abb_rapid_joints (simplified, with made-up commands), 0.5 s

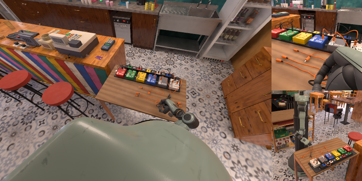R joints 21 -3 124 52 -104 -16, 437 69 73, -22 51 -83, 89 45 4, 0, tips 22 46 128, 25 63 131, 8 53 77, -13 51 69. Torso joints 625. Base. Head 38 57. Camera 86 43 772, 44 34 -84, 61 -79 0
MoveAbsJ [21.0,-3.5,123.5,51.8,-104.0,-16.1], v10, fine, tool0;
g_MoveTo 0.0;
Set_thumb [22.3,46.0,128.4];
Set_index [25.2,62.7,131.3];
Set_middle [8.1,53.2,77.4];
Set_ring [-13.5,51.4,69.2];
Set_torso [624.8];
Set_base [0.0,0.0,0.0];
Set_head [37.5,56.6];

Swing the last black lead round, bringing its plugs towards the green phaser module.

MoveAbsJ [21.6,1.6,128.8,57.3,-100.7,-6.7], v200, fine, tool0;
g_MoveTo 0.4;
Set_thumb [23.4,51.2,125.6];
Set_index [26.3,56.8,127.4];
Set_middle [8.1,53.1,77.7];
Set_ring [-13.5,51.4,68.3];
Set_head [37.4,56.6];
